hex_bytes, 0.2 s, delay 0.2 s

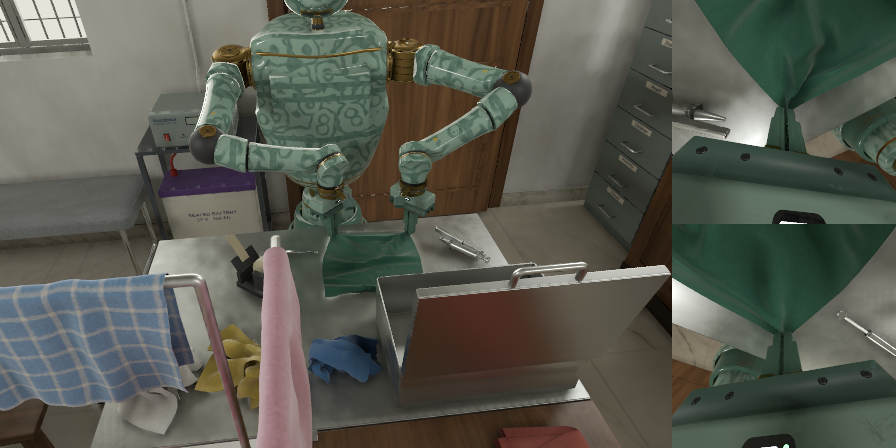R -33 750 990, 0 100 -1, -69 -1 -72, 2. L 176 750 995, 0 100 -1, -73 1 68, 2. Base. Camera 769, -2 59 81, 100 3 0

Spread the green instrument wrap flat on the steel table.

7F67FE7FF800800800F657FB802800800800800FFC800800800
